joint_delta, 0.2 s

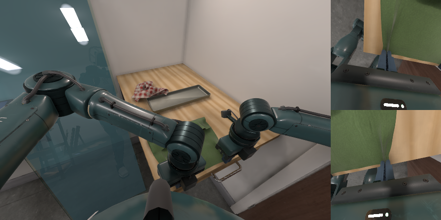R joints 65 62 -73 134 77 -94 48, 321 -219 833, 1 0 -100, 38 -93 0, 2. L joints 89 4 -99 118 85 -82 137, 253 -47 833, 0 0 -100, 38 -93 0, 2. Torso joints 315. Base. Head -2 42. Camera 112 -3 1249, 74 -3 -67, -4 -100 0

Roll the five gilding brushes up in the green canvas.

R497499498499499502499503 L498498499496499501497503 B500500500
